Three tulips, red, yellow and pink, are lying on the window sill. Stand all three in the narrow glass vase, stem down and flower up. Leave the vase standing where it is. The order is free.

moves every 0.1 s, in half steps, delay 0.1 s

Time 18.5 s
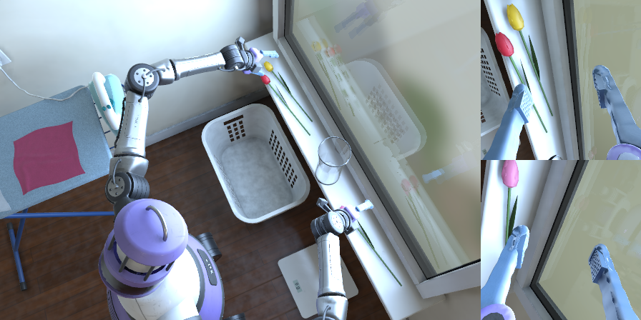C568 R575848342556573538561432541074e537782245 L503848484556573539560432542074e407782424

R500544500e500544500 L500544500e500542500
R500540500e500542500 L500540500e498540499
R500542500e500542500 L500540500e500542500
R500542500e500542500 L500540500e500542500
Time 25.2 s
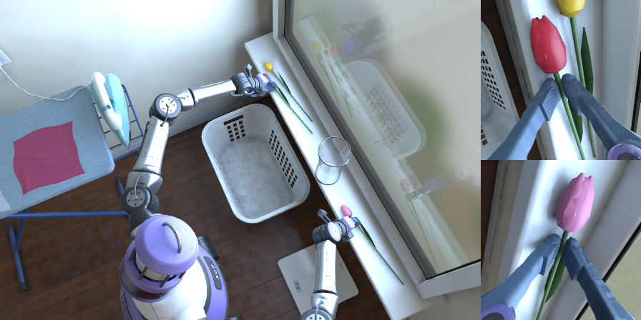C568 R580893345557574537562432540003e536821251 L507892487556573539560432541004e415822424

R500500500
R500490500 L503490503
R498478499 L509478505
R498466499 L518464507
R496462499 L522462508
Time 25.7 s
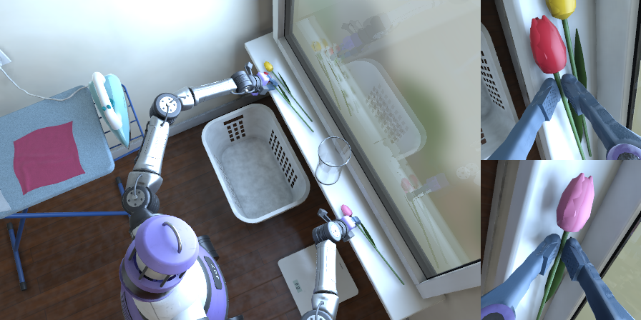C568 R580889344557574537562432540003e536819250 L509888488556573539560432542004e416821424

R496466499 L520468507
R497474497 L515474507
L509486505
R500496500
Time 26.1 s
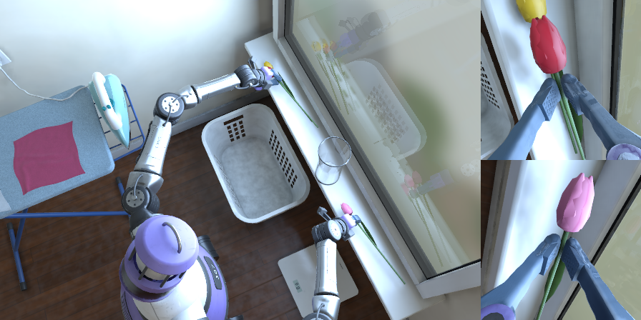C568 R579883344557574537562432540003e536816249 L512883490556573539560432542004e419820423

hold
hold
L499474504500498500500
L498446509498496499500
L498418506498496499500
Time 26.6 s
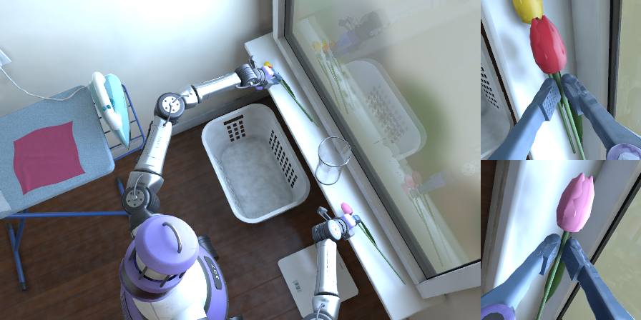C568 R579883344557574537562432540003e536816249 L512879490556573539560432542004e418818423

L500404500500494500500
L503398490504494498500
L508400478507496498500e481454497
L510402469508498496500e484452497
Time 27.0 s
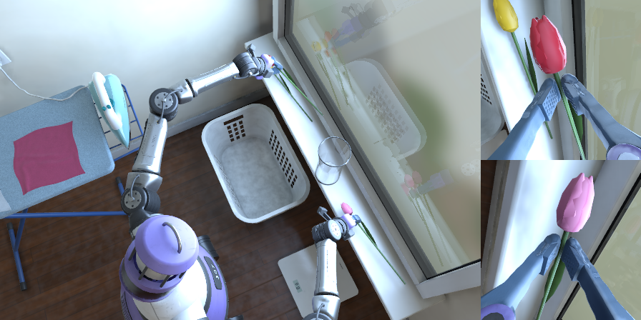C568 R579883344557574537562432540003e536816249 L513858489555572543557430544004e414809423

L515404460511498496500
L517408455511500496500
L520412451514502496500
L522414446517504496500
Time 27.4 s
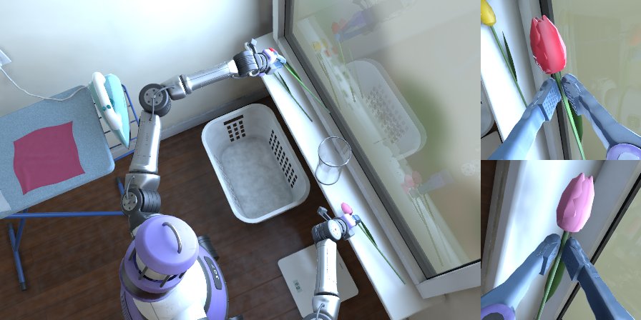C568 R579883344557574537562432540003e536816249 L516837480557566549555425538004e411801422

L523416441517504496500
L525420437518506494500
L526422435518508494500
L528424432521510494500e503468490
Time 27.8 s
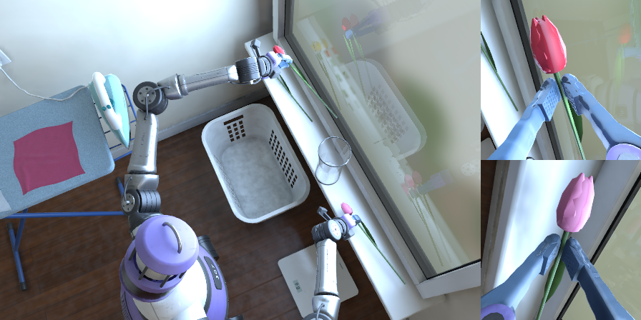C568 R579883344557574537562432540003e536816249 L521819467561557555553419525004e410795420

L531426432522510492500
L530428431524512494500
L531430429525514495500
L534430426526516494500
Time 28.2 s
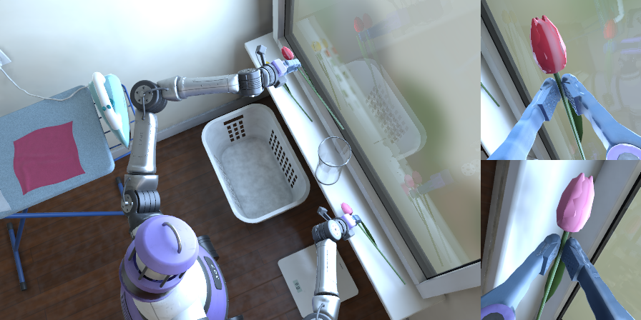C568 R579883344557574537562432540003e536816249 L528803452568544558551414506004e411789418

L534432426526518494500
L533436431526520494500e512474486
L534440432529522493500e510474485
L533446436529522493500
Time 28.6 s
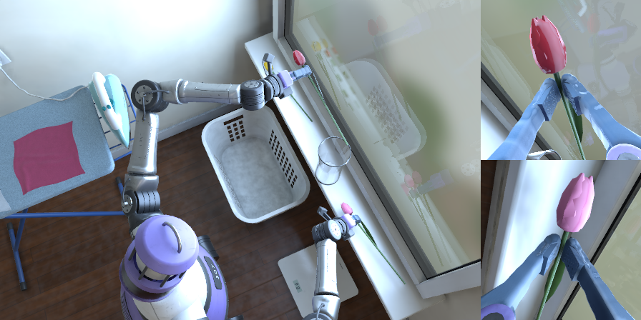C568 R579883344557574537562432540003e536816249 L536788436578529555546413481004e414784415

L530452439528522495500
L528456445527522496500
L527460447528524495500
L526464451526524494500
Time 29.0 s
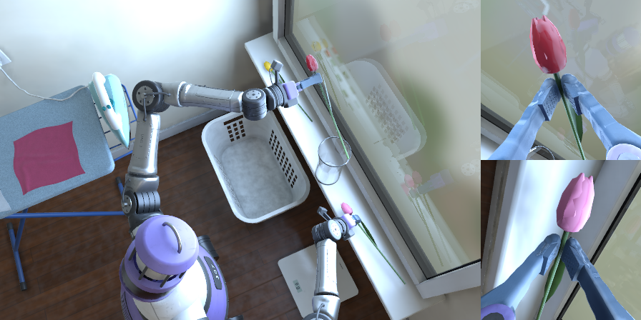C568 R579883344557574537562432540003e536816249 L542777423587515546537419455004e417781413

L525470455525524495500
L524472460527524496500
L521476463527524496500e504494495
L521480466527524496500e503494497
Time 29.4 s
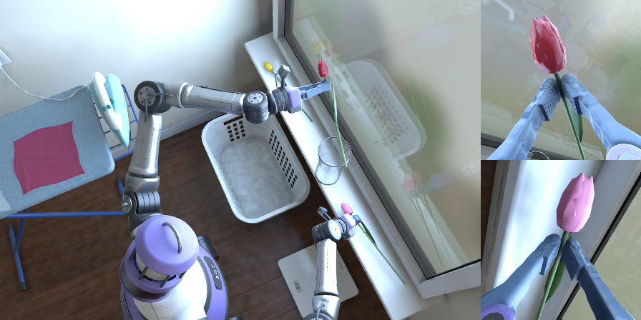C568 R579883344557574537562432540003e536816249 L548771413595504531525429434004e418781412

L519484469527524496500e504498498
L517488470527524496500e503500500
L516492475527526496500
L515498476527526496500
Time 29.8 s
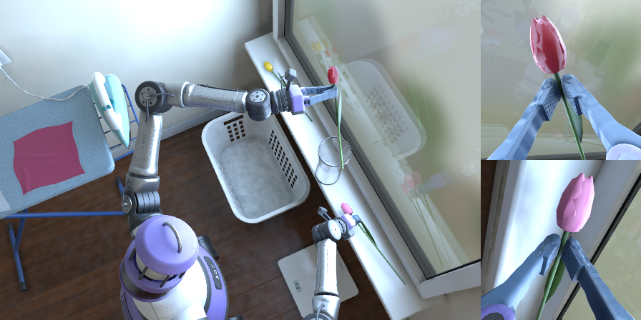C568 R579883344557574537562432540003e536816249 L552767406599497513509444418004e419780412

L512502479525524495500
L513506482525524495500
L511512483527524496500
L507518485527524496500
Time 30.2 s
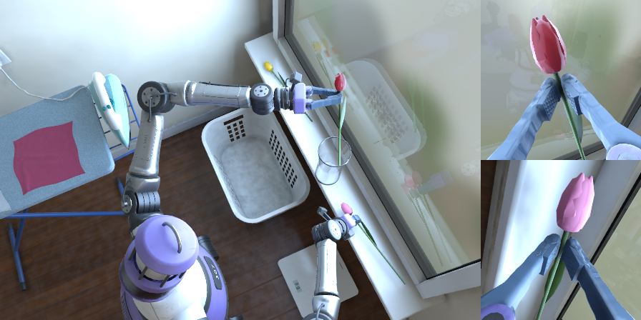C568 R579883344557574537562432540003e536816249 L555768402600493493491462408004e421781412

L505524488526524494500
L505536491526522494500
L502548494524522494500
L500566497518516494500e507540516
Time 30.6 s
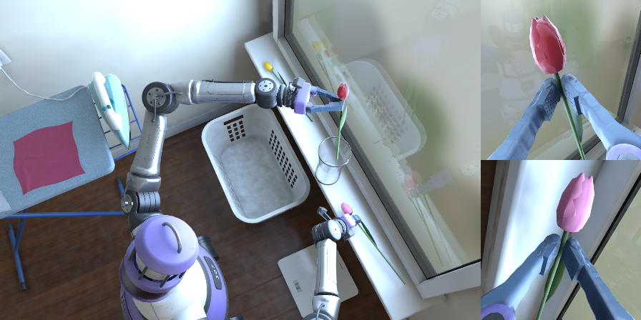C568 R579883344557574537562432540003e536816249 L556775399596493474474482405004e423786414

L502586501511508496500e504550519
L503598505
L502602507
L504604508
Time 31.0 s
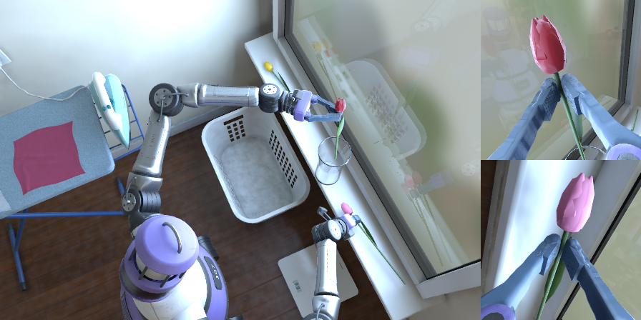C568 R579883344557574537562432540003e536816249 L557794400595493468468489406004e424800419

L504602508
L504594508
L503584505
L502568504
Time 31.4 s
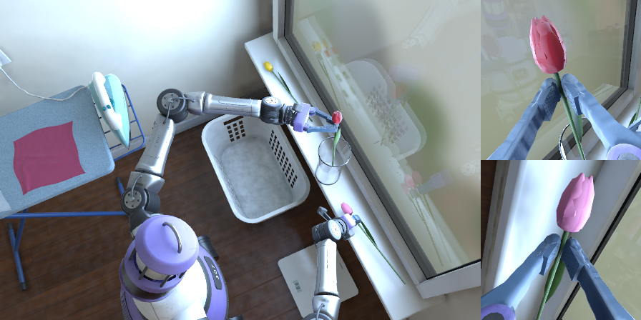C568 R579883344557574537562432540003e536816249 L557816401595492468468489406004e425815421

L502552504
L500534503
L502522501
hold
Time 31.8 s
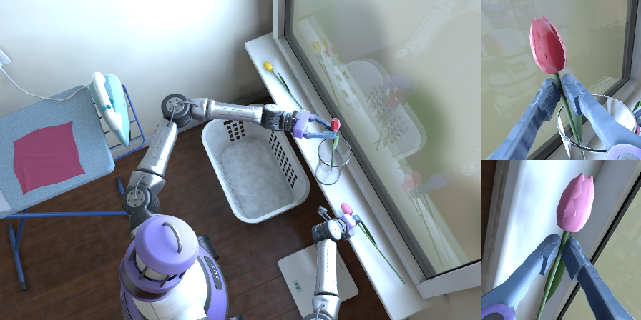C568 R579883344557574537562432540003e536816249 L558826402595492468468489406004e426821422

hold
hold
L500500500500500500540
L500500500500500500540
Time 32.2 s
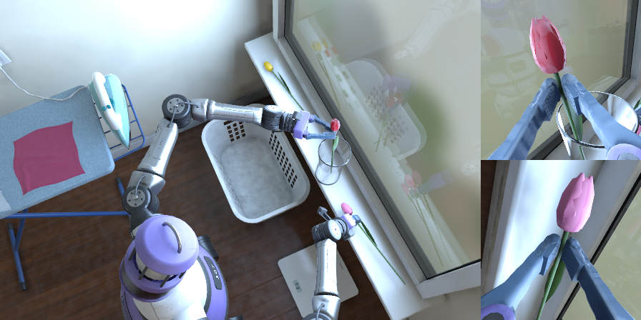C568 R579883344557574537562432540003e536816249 L558826402595492468468489406005e426821421

L500500500500500500540
L500500500500500500530
hold
hold
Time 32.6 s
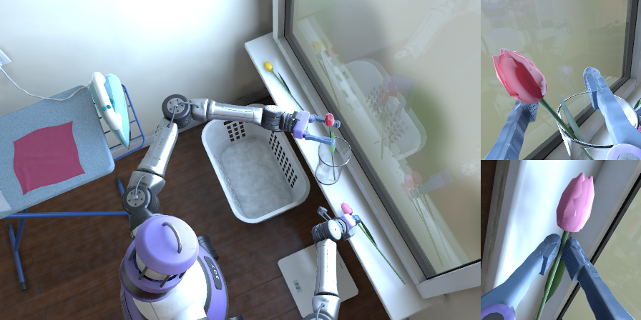C568 R579883344557574537562432540003e536816249 L558826402595492468468489406054e426821422

L493502502
L483502504
L468502510
L456504515
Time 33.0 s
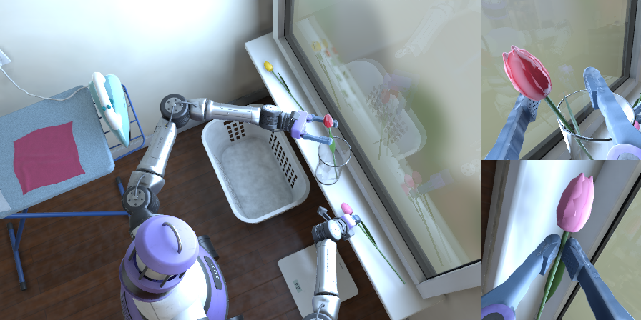C568 R579883344557574537562432540003e536816249 L554827403595492469468489406054e422821422

L444506520
L437506522
L438504521
L446502517
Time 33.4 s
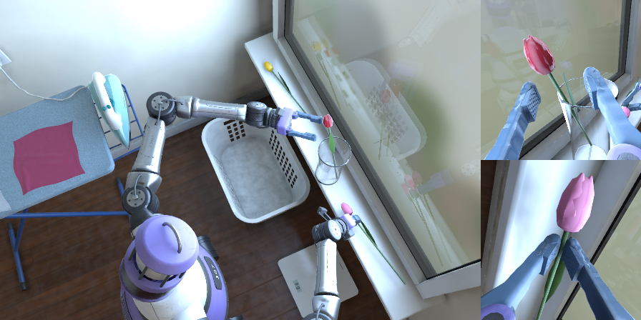C568 R579883344557574537562432540003e536816249 L541828408595492469468489406054e409821424

L460502513
L474502509
L485502506
hold
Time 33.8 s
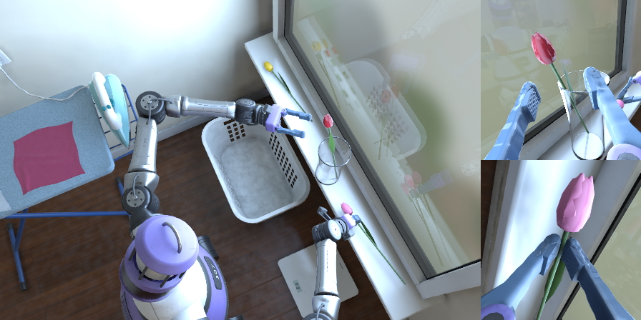C568 R579883344557574537562432540003e536816249 L534828410595492469468489406054e403821425

hold
L500500500
hold
R500486503504500501500 L504506511499500504520
R499462504513502503500 L511516533496502507500
R494436508520504507500 L520524554490500512500
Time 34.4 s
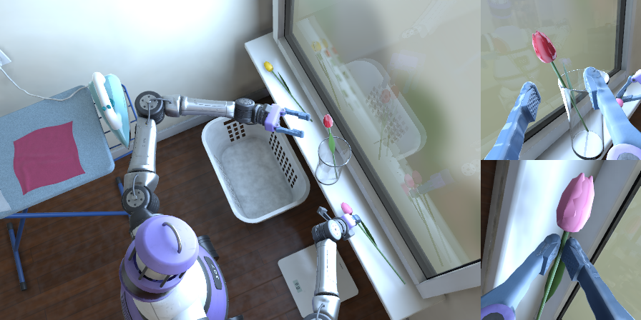C568 R579881344556573539562432538003e537814247 L535829412595494468468487406054e404819425

R488416514528506510500 L530532570483494520500
R485402518532506514500e503466469 L532534574479488522500e542476496
R483402520532506514500 L527530567476484519500
R482402521532504514500 L521528562476482516500
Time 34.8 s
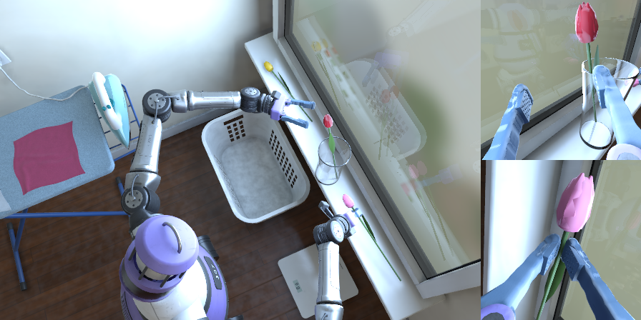C568 R577862347552568552570431520003e538808240 L541836427596503473475471408074e412815424

R482402524531504516500 L512528560477480515500
R481402526531504516500 L503530558476476513500
R478402526533502517500 L493530557477474512500
R478400526533502517500e498480493 L488532558477476512500
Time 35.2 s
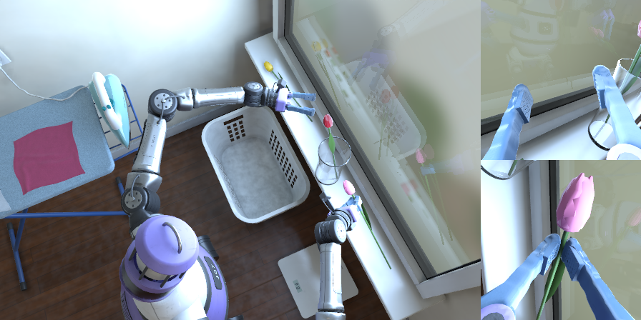C568 R572840353546560566578437502003e538804237 L543843440599510488494452412074e414816424

R480400527531502516500e496476499 L484532560477476509500
R480400530531502516500 L479532558478474508500
R481400529533502517500 L474536559479474509500
R481400529533500517500 L471534559479474509500
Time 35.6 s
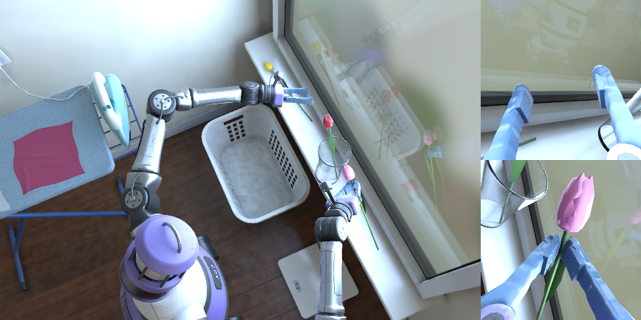C568 R568820358541550577585448489003e537801237 L539849451599515502511439421074e413817424

R481400531533500517500 L468534559478472508500
R480400533531500516500 L467534558478472508500
R483400533532500514500 L465536560479474509500
R484402531534500516500e491484526 L465534557478474508500
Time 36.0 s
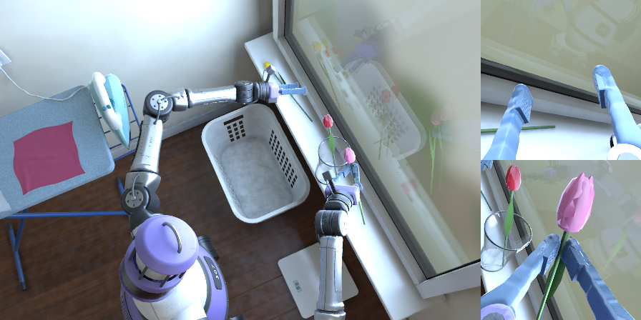C568 R563795366535533588591466476003e535798241 L531858466595524521532428439074e409819424

R484404534533498517500e488484529 L465534554479472506500
R486408535531498516500e487488534 L462532554479472506500
R489416538532498514500e486494538 L463532553479472509500
R493430539534496516500 L466528550479472509500
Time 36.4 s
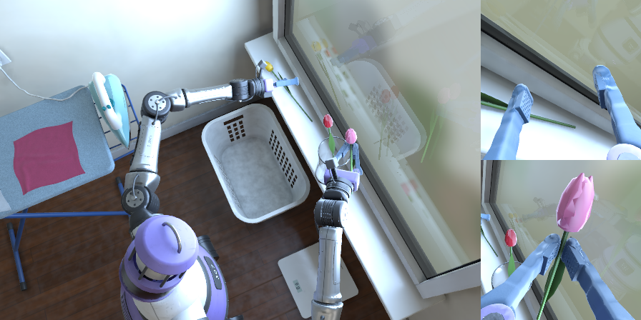C568 R560775373531515594594484471003e532795249 L523865478587533535546421460074e407820425

R498452540534496516500 L467528545479472506500
R502494538531496513500 L468528544479474506500
R508548533523498509500 L468526541478474508500
R512588523515498507500 L473520538479472509500
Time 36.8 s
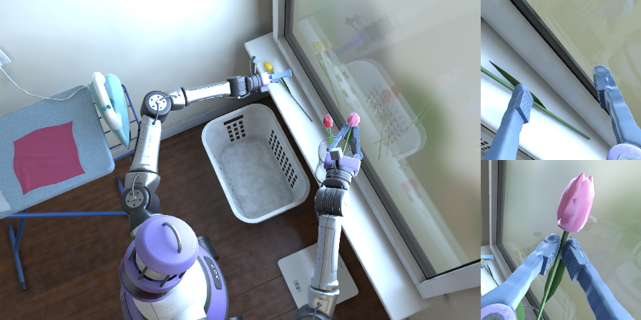C568 R559767381528498596596500472003e531799255 L516871487578543545555419480074e408819424

R510602513507498504500 L473520535479472509500e510508501
R510604506504500501500 L476520532478474508500e508514499
R510604503 L478518526478474508500e514508499
R510604501 L483514520478474508500
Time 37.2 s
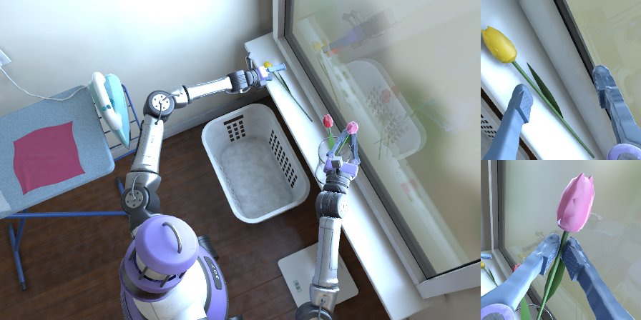C568 R562788384527492596596506473003e533817257 L510875495566555552561421506074e411819424

R510604501 L485510518478474508500
R510598501 L487508515481476507500
R507588504 L492504509485480506500
R506574502 L495502506488484505500
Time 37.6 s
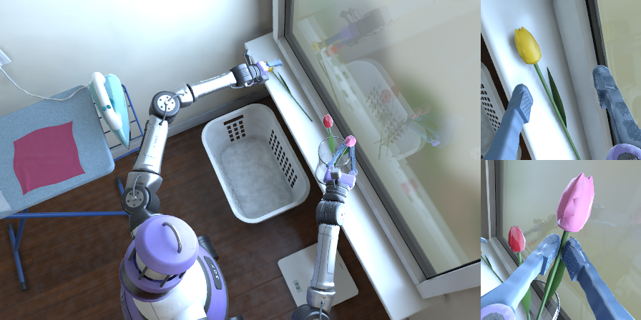C568 R564813385527492596596506473003e532839256 L507878499551568553562428533074e417819423

R504562501 L499502504490490502500
R504544501 L499502502494494500500
R503526503e492520504 L500500500499498502500
R502514501e495514503
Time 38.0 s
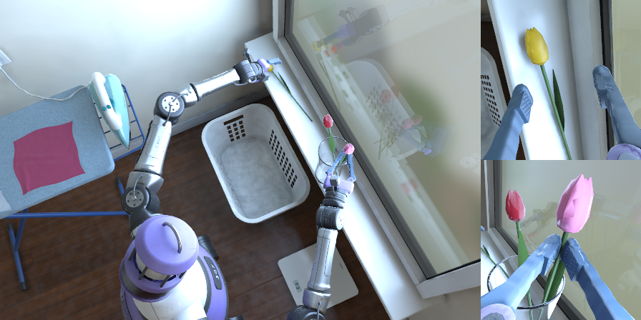C568 R565825385527491596596506473001e530845256 L506878499546572552560432541074e419819423

Re497506500
hold
hold
hold
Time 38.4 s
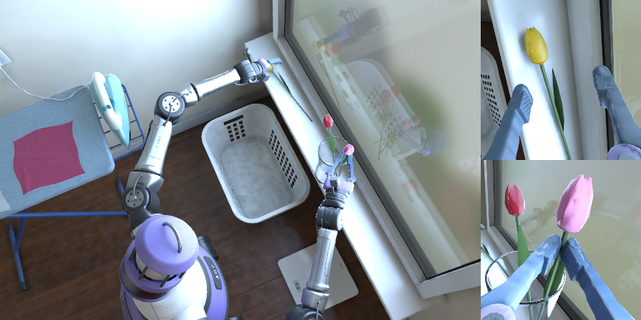C568 R565826385527491596596506473002e529846256 L506878499546572552561432541074e419819423

R500500500500500500540
R498500499500500500540
R500500500500500500540
R500500500500500500540
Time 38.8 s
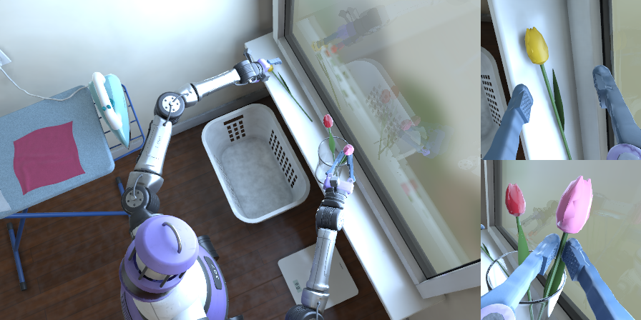C568 R565826385527492596596506473024e529846256 L506878499546572552561432541074e419819423

R500500500500500500530
hold
hold
hold
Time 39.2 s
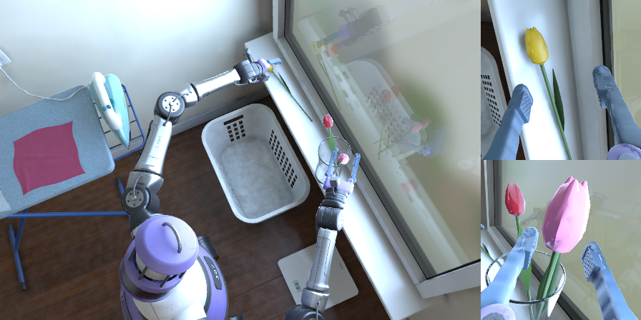C568 R565826385527492596596506473054e529846256 L506878499546572552561432541074e419819423

R498500493 L500506500500500500460
R494502479 L500518503500500500460
R490504460 L503532505500500500460
R484504442 L509546511500500500466
